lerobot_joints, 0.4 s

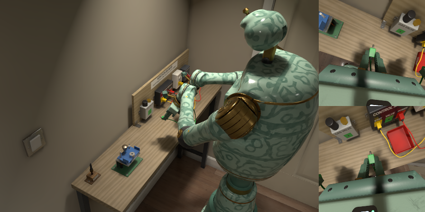R joints 24 41 -41 109 50 -93 78, 467 -259 1016, 49 -6 -87, -10 -99 1, 17. L joints 37 -11 -61 74 34 -111 107, 457 -76 1017, 49 8 -87, 18 -98 1, 17. Torso joints 523. Base. Camera -146 997 1982, 42 -69 -59, -85 -53 2
{"right_j1.pos": 23.5, "right_j2.pos": 41.1, "right_j3.pos": -41.4, "right_j4.pos": 108.8, "right_j5.pos": 49.9, "right_j6.pos": -92.5, "right_j7.pos": 78.1, "right_grip.pos": 15, "left_j1.pos": 37.1, "left_j2.pos": -11.2, "left_j3.pos": -61.1, "left_j4.pos": 74.1, "left_j5.pos": 34.2, "left_j6.pos": -111.3, "left_j7.pos": 107.0, "left_grip.pos": 15, "t1.pos": 523.2, "forward.pos": 0.0, "left.pos": 0.0, "turn_left.pos": 0.0}

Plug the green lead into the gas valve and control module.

{"right_j1.pos": 23.5, "right_j2.pos": 41.2, "right_j3.pos": -41.3, "right_j4.pos": 108.7, "right_j5.pos": 50.0, "right_j6.pos": -92.3, "right_j7.pos": 78.0, "right_grip.pos": 0, "left_j1.pos": 37.2, "left_j2.pos": -11.4, "left_j3.pos": -61.1, "left_j4.pos": 73.8, "left_j5.pos": 34.1, "left_j6.pos": -111.3, "left_j7.pos": 107.0, "left_grip.pos": 0, "t1.pos": 523.1, "forward.pos": 43.1, "left.pos": -47.3, "turn_left.pos": -0.4}
